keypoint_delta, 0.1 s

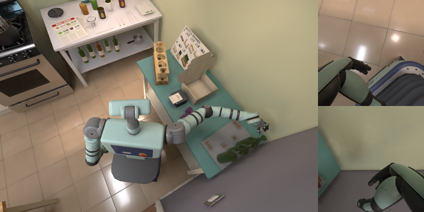R 777 1017 302, 30 81 -51, 93 -13 35, 21, tips 12 16 105, 13 62 105, 5 37 62. L -368 1568 265, 78 62 6, 62 -78 -8, 81, tips 13 10 103, 18 -89 104, 3 -90 105. Base. Camera 2036, 4 90 43, 100 -4 0

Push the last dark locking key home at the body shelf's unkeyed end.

R509548505502499501494501498t500500500i500501500m500500500 L500500500t500500500i500500500m500500500 B500500500
